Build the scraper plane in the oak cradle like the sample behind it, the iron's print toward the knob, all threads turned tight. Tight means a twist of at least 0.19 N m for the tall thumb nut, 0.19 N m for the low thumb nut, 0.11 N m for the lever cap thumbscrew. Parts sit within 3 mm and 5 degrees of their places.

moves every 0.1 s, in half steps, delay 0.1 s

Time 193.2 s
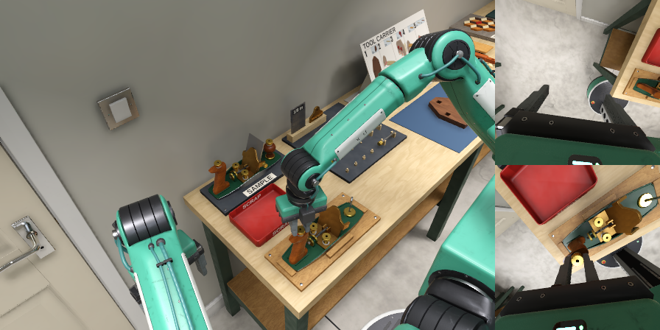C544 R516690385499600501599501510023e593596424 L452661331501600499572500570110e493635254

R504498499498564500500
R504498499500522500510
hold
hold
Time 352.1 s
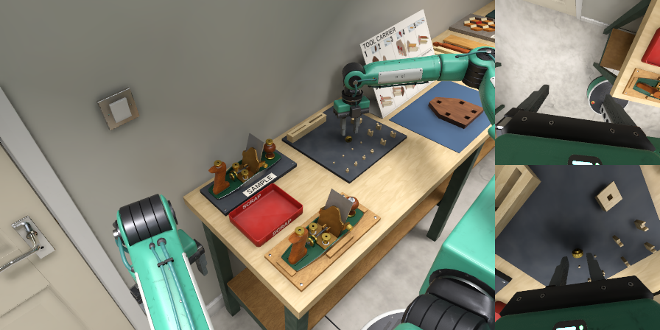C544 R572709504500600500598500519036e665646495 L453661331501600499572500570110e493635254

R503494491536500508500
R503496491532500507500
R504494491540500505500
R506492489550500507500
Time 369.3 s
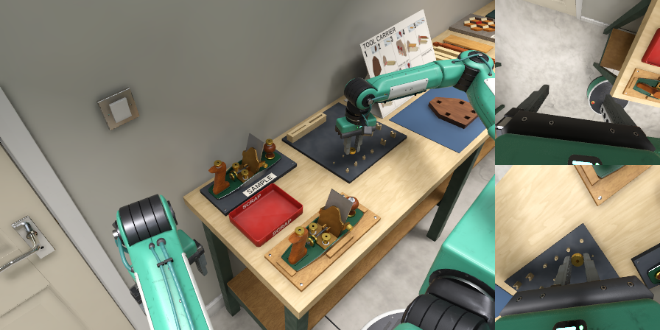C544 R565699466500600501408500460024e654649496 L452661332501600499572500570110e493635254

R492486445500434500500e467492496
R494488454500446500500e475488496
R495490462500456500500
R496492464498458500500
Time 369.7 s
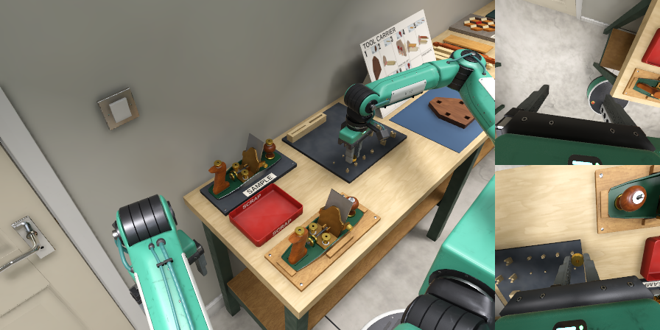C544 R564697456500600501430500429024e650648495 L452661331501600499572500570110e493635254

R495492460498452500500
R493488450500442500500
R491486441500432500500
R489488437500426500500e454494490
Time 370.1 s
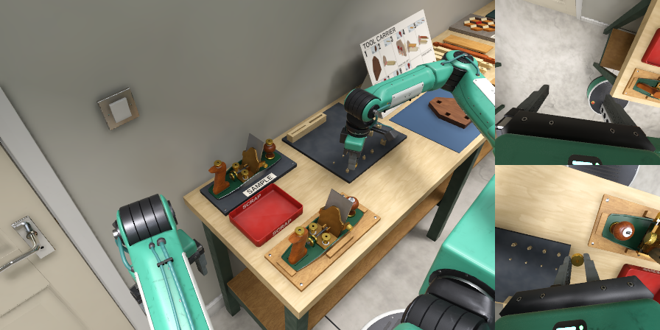C544 R562695447500600500464500407024e643648494 L453661332501600499572500570110e493635254

R491490437500424500500
R491490437500426500500
R490490435500430500500
R490494435500440500500
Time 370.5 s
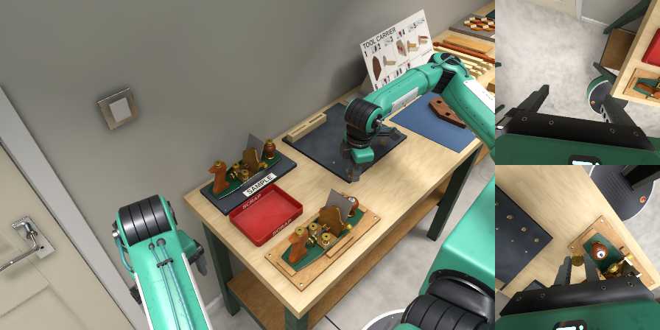C544 R559693431500600501526501403024e630647491 L452661332501600499572500570110e493635254

R491500439498454500500e450496481
R493510452498474500500e463502486
R497518472500490502500
R500520488
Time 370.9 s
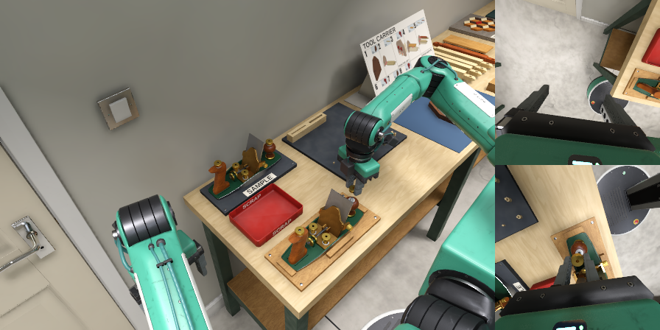C544 R557694420500600500547500412024e622647488 L452661331501600499572500570110e493635254

R504514497
R504506499
hold
hold
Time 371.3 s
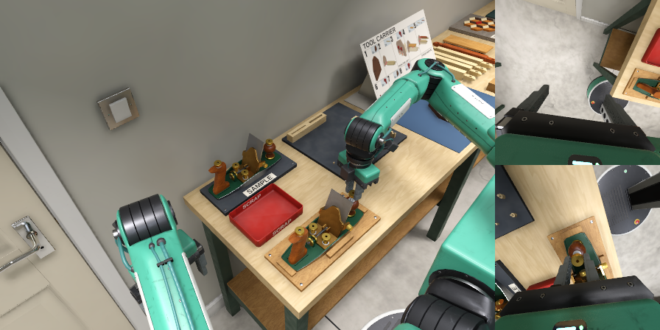C544 R557697420499600500547501412024e621649488 L453661332501600499572500570110e493635254

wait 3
R502502502
R502506502
R502510502
R502510500
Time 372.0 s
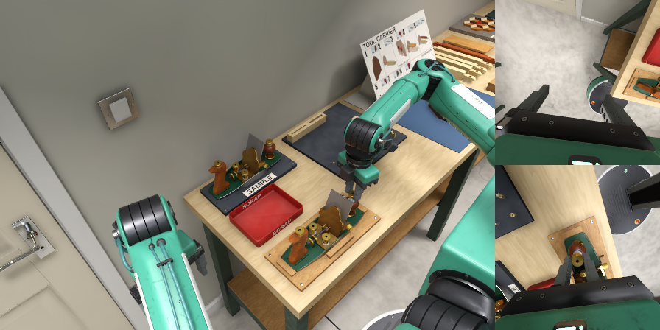C544 R557698420499600500547501412024e621649488 L452661331501600499572500570110e493635254

R502510500
R504512499
hold
hold
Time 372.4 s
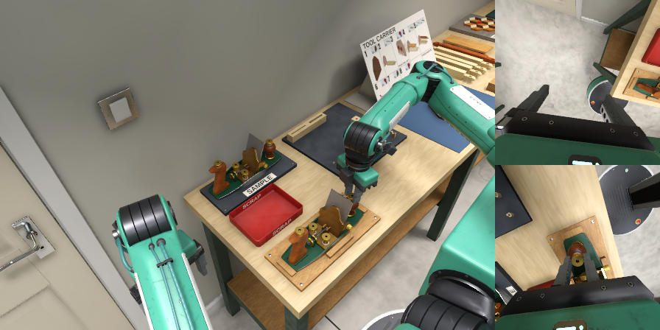C544 R557700420499600500547501412024e621650488 L452661331501600499572500570110e493635254

R504502501498546498500
R504502501498592498500
R504502501500610500500e501478496
R502502502500612500500
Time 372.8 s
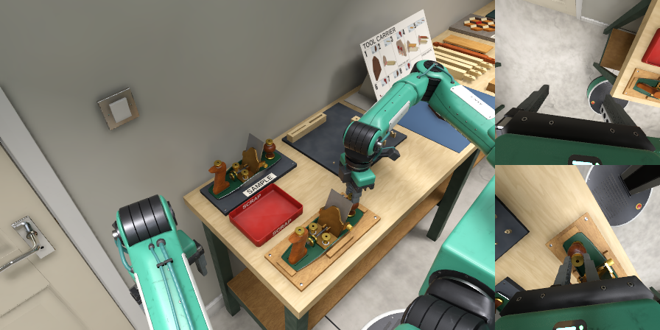C544 R557700420499600500506500400024e621648488 L452661331501600499572500570110e493635254

R502502502500612500500
R502502502500612500500
R502502502500614500500e501480496
R504502501500614500500
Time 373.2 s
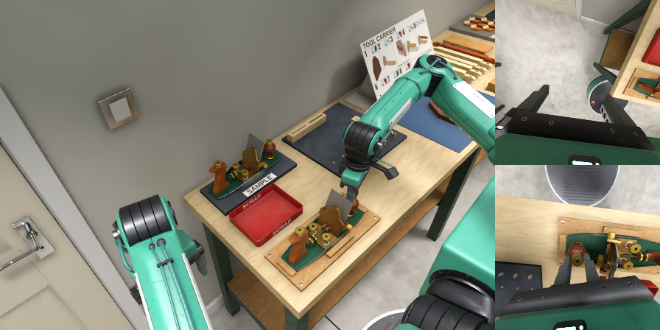C544 R557700420499600500430499429024e622644487 L453661331501600499572500570110e493635254

R504502501500612500500
R504502501500612498500e501476494
R504502501500612498500
R504502501500612500500
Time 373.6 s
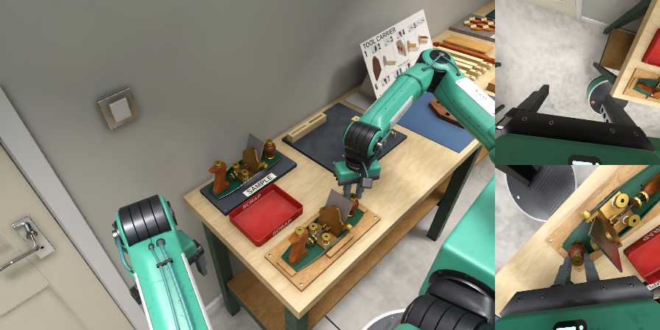C544 R557700420499600500400499494024e623640487 L452661331501600499572500570110e493635254

R504502501500612500500e503472491
R504502501500614498500
R504502501500614498500
R504502501500612498500
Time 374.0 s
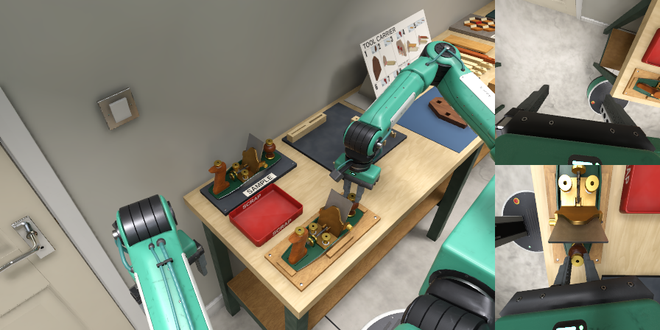C544 R556700420499600499429500571024e624634485 L452661331501600499572500570110e493635254

R504502501500612498500
R504500501502612498500e500468488
R504500501502612498500
R504500499500614500500
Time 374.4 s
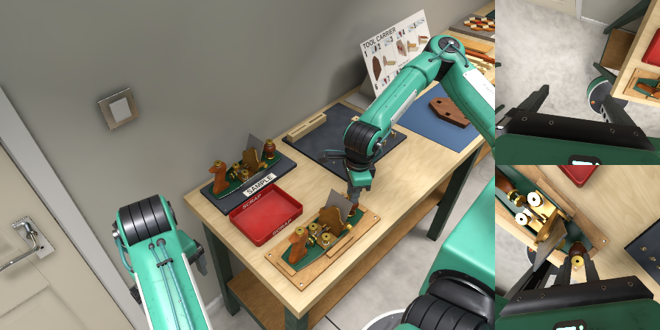C544 R557700420499600500505500600024e624629483 L452661331501600499572500570110e493635254

R504500499500612500500e501466484
R504500499500612498500
R504500499500612498500
R504500499500612500500
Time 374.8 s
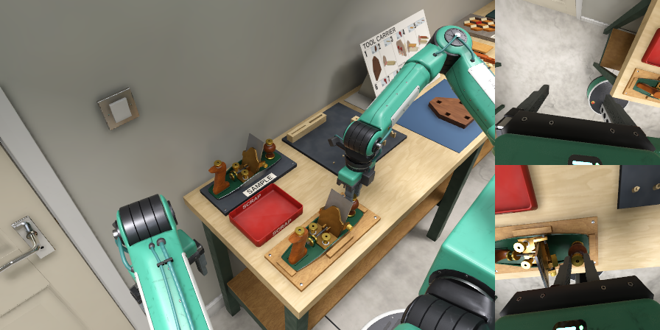C544 R557701420499600500578501563024e625621480 L452661332501600499572500570110e493635254

R504500499500610500500
R504500499500602498500e498464476
R504500499500566498500
R502500500500524498510
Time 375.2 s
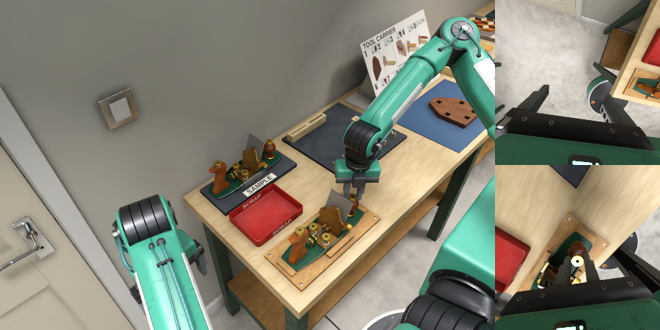C544 R557701420499600500599501487024e626614476 L452661332501600499572500570110e493635254

R502500500500504500509
hold
hold
R504498499500490500500
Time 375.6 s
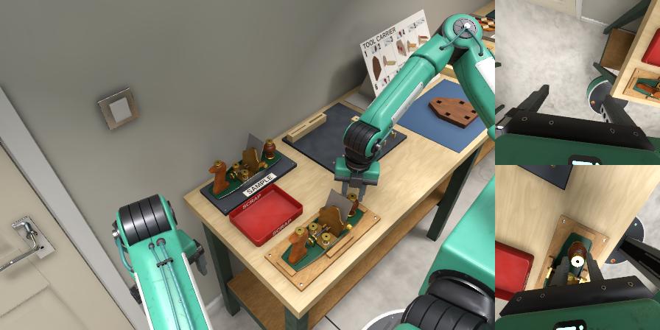C544 R557701420499600500597501476033e626612475 L452661332501600499572500570110e493635254

R504498499500452500500
R502498502500412500500
R502500502500394500500
R502500502500390500500e493536519
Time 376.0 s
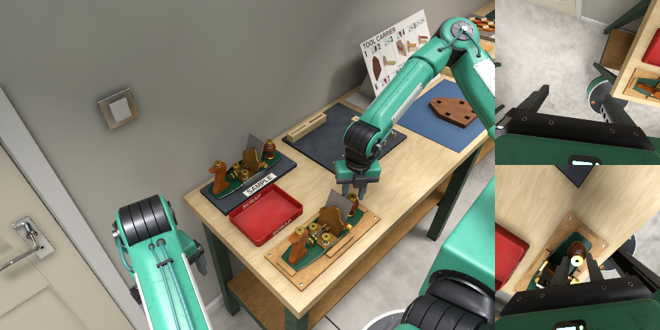C544 R557701420500600500599500510033e625616477 L452661331501600500572500570110e493635254

R504498499500388500500
R504498499500388502500
R502500500500390502500e496532513
R502500500500390500500
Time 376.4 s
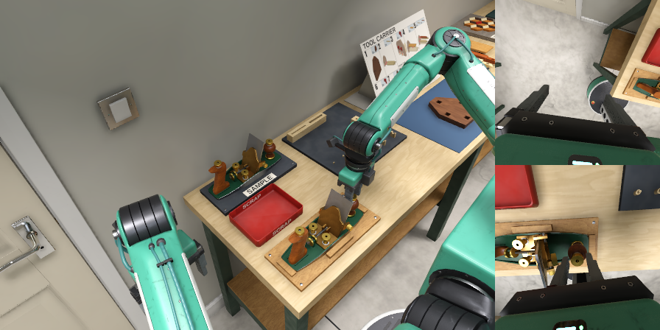C544 R557701420500600500550500586033e624626482 L452661331501600499572500570110e493635254

R502498500500388500500
R502498502498388502500
R504500501500390500500e498528511
R504500499500390500500
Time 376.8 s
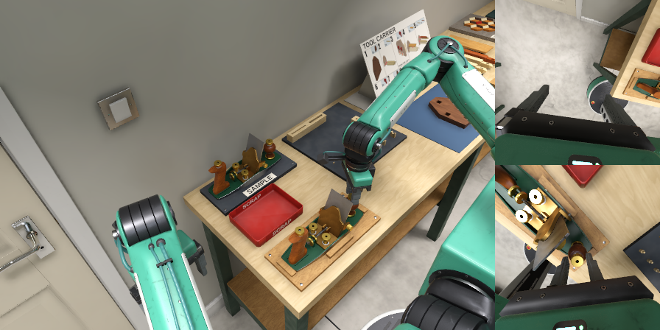C544 R556701420500600500479500598033e624631484 L452661331501600499572500570110e493635254

R502498498500388500500
R502500500500388500500e496528509
R502500500500390500500
R504498499500390500500e497522507
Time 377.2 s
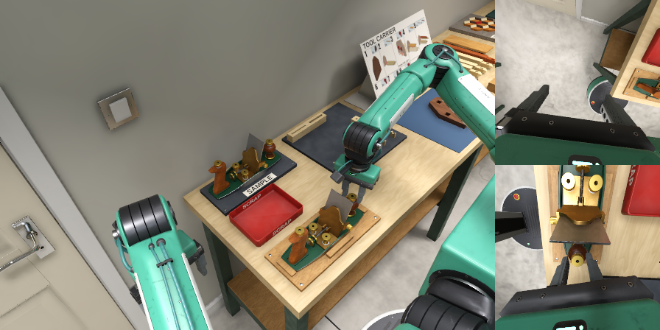C544 R557701420500600500409500541033e623638486 L452661332501600499572500570110e493635254

R504498499498390500500
R502498500498388500500e497522505
R502500502500388500500
R502500500500390502500
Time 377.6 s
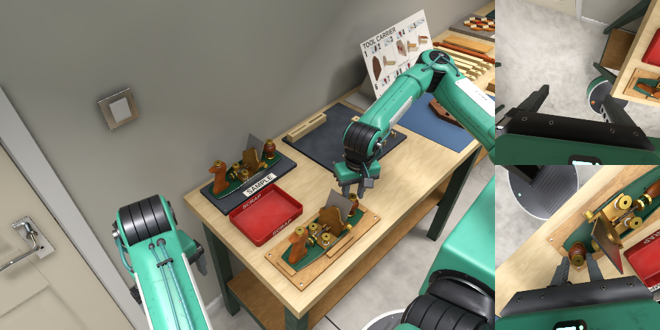C544 R557701420500600500409500459033e622643487 L452661332501600499572500570110e493635254

R502498500500390502500e496520503
R504498499500388500500
R504498499500388500500
R502500500500390500500e494520501
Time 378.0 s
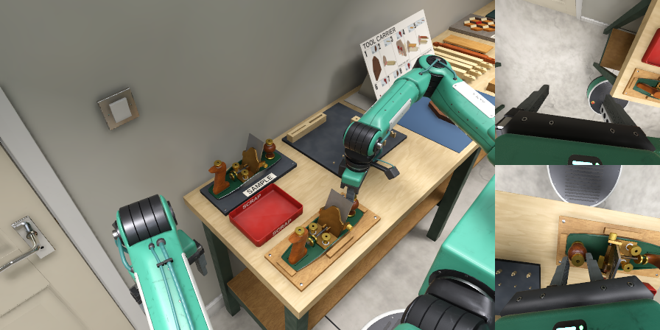C544 R557701420499600500459500409033e622647488 L452661332501600499572500570110e493635254

R502500502500390500500
R502498500500396500500
R502498500500436500500
R504498499500478500500
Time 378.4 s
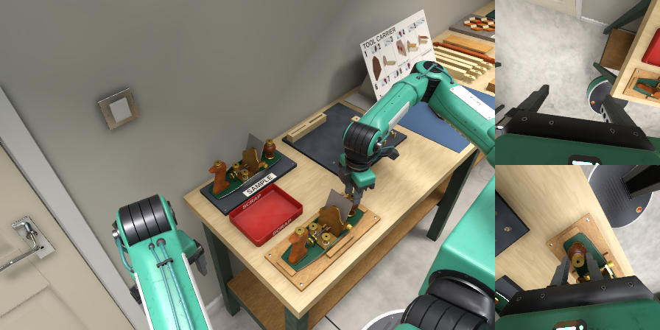C544 R557701420500600500538500408033e621651488 L452661331501600499572500570110e493635254

R504500499500496500500
hold
hold
R502498500500500500467
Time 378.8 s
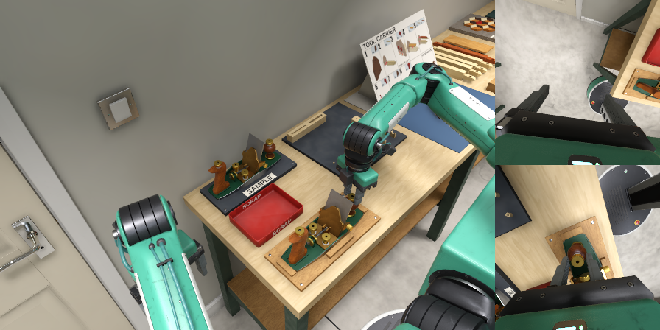C544 R557701420500600500548500412033e621652488 L452661331501600499572500570110e493635254

hold
hold
hold
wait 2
R502498502500548502500e502486498
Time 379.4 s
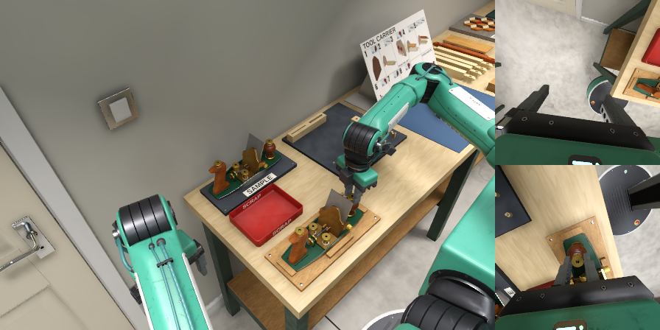C544 R557701420500600500548500412024e620652488 L452661332501600499572500570110e493635254

R502498502500594500500
R502498502500610500500
R502498502502610500500
R502498502502612500500e501476496
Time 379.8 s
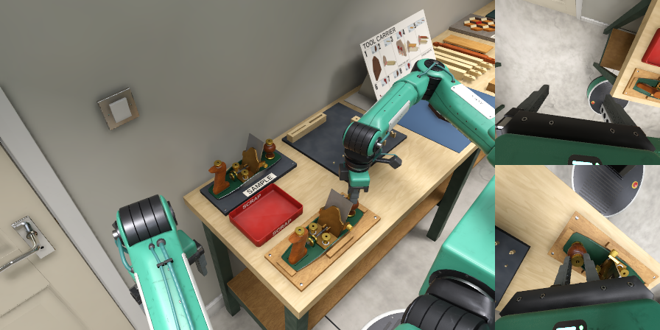C544 R557701420500600499484499401024e621649488 L452661331501600499572500570110e493635254

R502498502500612500500
R502498502500612500500
R502498502502612500500
R502498502502612500500e501472494
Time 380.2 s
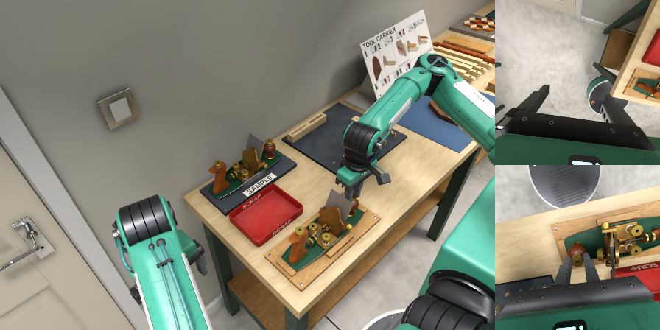C544 R557701420500600499416499446024e622645487 L452661331501600499572500570110e493635254

R502498502502612500500
R504498501502612500500
R504498501502612500500
R504498501500610500500e503472491
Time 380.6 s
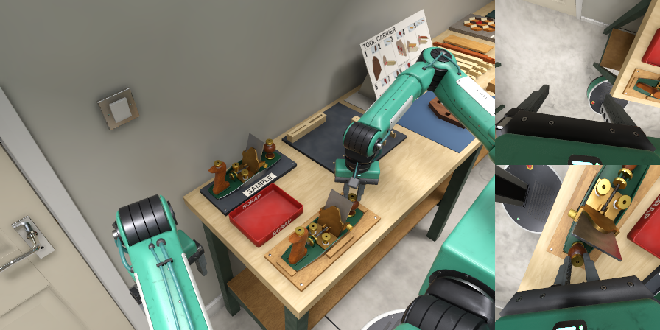C544 R556701420499600500404499526024e623640486 L452661331501600499572500570110e493635254

R504498501500610500500
R504496501500612498500
R504496501500612498500
R504496501500610498500e500468488
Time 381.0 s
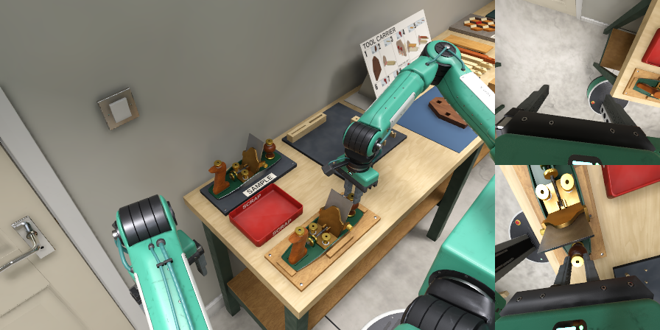C544 R556701420499600499465500594024e624633485 L452661331501600499572500570110e493635254

R504496501500610498500
R504496501502612500500
R504496501502612500500
R504496499500612498500e501466486
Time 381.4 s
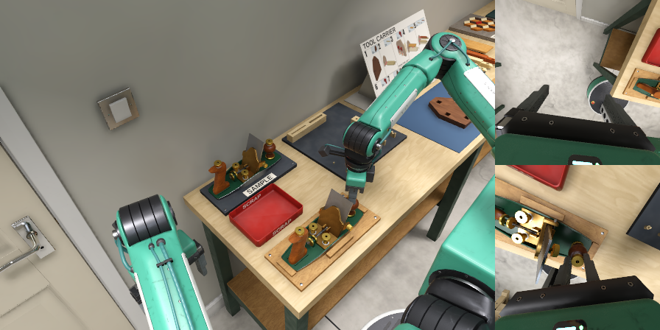C544 R556701420499600500536500593024e624628483 L452661331501600499572500570110e493635254

R504496499500610498500
R504496499500610500500
R504496499502612500500
R504496499500612500500e500460476
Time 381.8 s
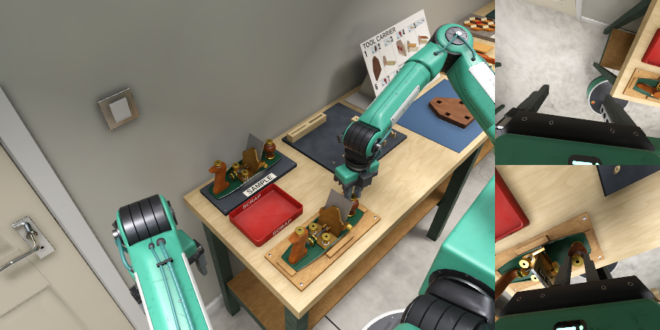C544 R557701420499600500593501536024e625621480 L452661332501600499572500570110e493635254

R504496499500602500500
R504496499500564500500
R504496499500524500510
R504496499500504500509
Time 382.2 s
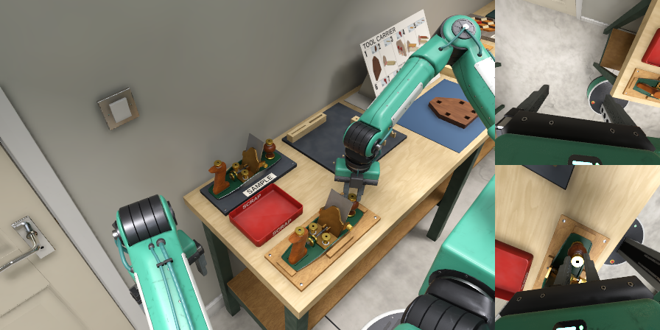C544 R557701420499600500597501477024e625613476 L452661331501600499572500570110e493635254

hold
R502498500
R502498500500492500500
R502500500500454500500
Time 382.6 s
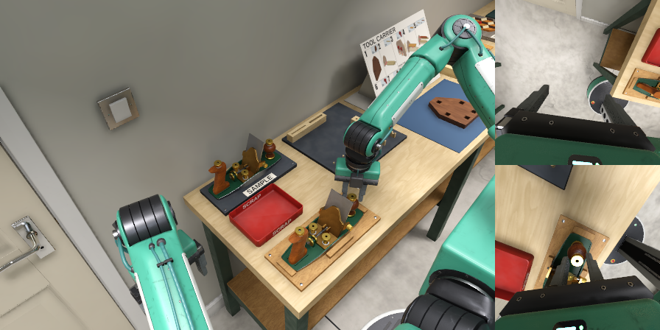C544 R557701420499600500597501477033e626613475 L453661331501600499572500570110e493635254

R502500502500412500500
R502500502500392500500
R502498502500388500500e495536517
R502498500500388502500
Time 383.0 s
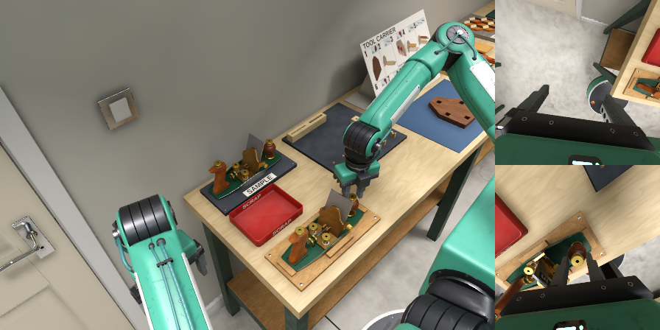C544 R557701420500600500592500540033e625619479 L452661332501600499572500570110e493635254

R504500499500390502500
R504500499500390500500e494532513
R502498500500388500500
R502498500500388500500
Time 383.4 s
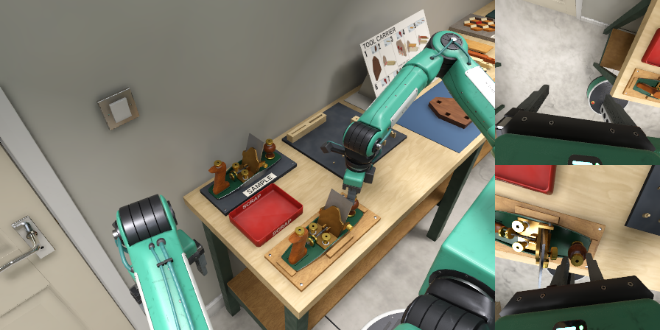C544 R557701420500600500531500595033e624626482 L452661332501600499572500570110e493635254

R502500500500390500500e494532511
R504500499498390500500
R504500501498390500500e497526509
R502498502500388502500
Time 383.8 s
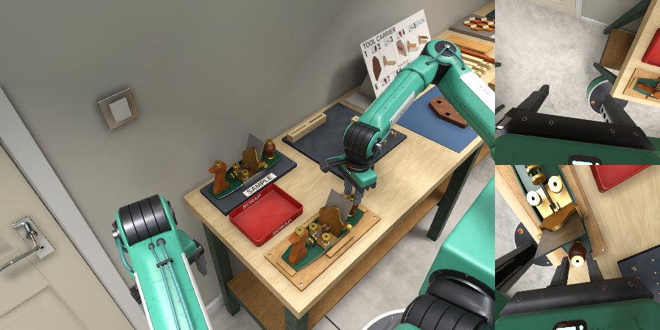C544 R557701420500600499442501581033e623634485 L452661332501600499572500570110e493635254

R502498500500388502500
R502500498500390500500
R502500500500390500500e495524505
R504500499500388500500
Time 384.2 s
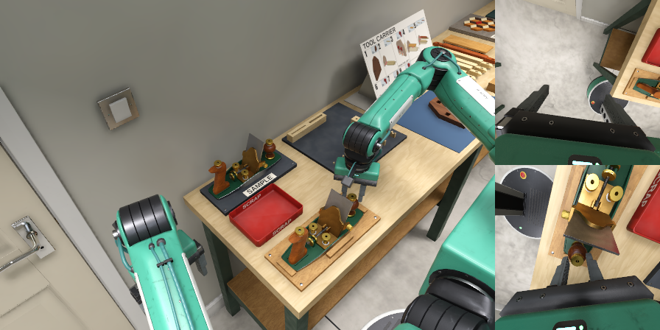C544 R556701420500600500401500511033e622640486 L452661332501600499572500570110e493635254

R504498499500388500500
R502498500500390500500e497520505
R502498502500390500500
R504500499500388500500
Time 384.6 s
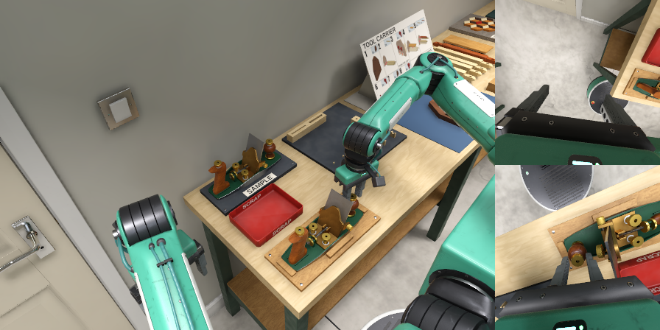C544 R557701420500600500419500442033e622644487 L452661332501600499572500570110e493635254

R504500499498388500500e496522503
R502498500500390500500
R502500500500390500500
R502500500500388500500e496520503
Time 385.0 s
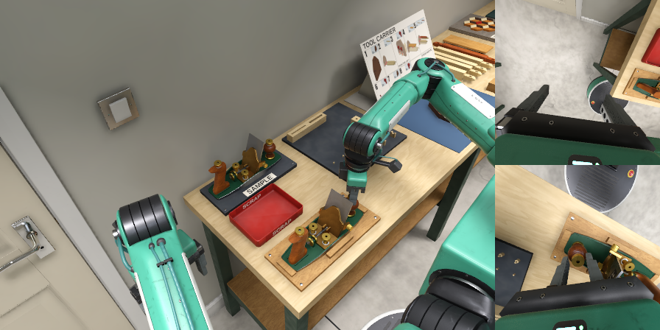C544 R557701420500600500499500400033e621650488 L452661331501600499572500570110e493635254

R502500502500396500500
R502498500500436500500
R504498499500478500500
hold
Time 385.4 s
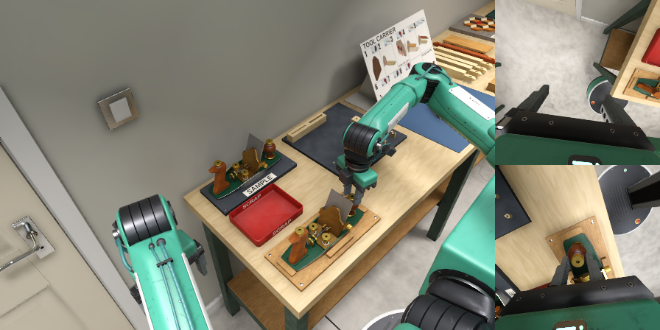C544 R557701420500600500547500412033e620652488 L452661332501600499572500570110e493635254

hold
R502498500500500502467
hold
R502498500500500500500
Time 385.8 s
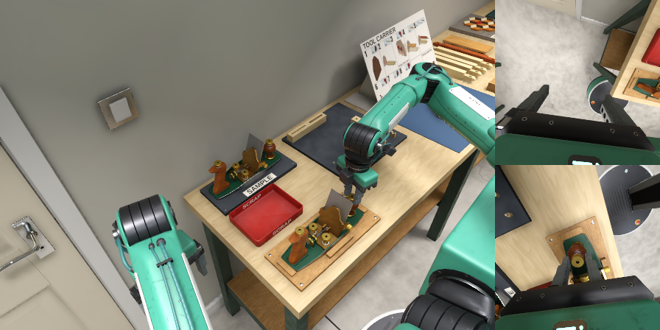C544 R557701420499600500548500412024e621652488 L452661332501600499572500570110e493635254

hold
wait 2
R502498500500546500500
R502498500500594500500e504482499
R502498500500610500500
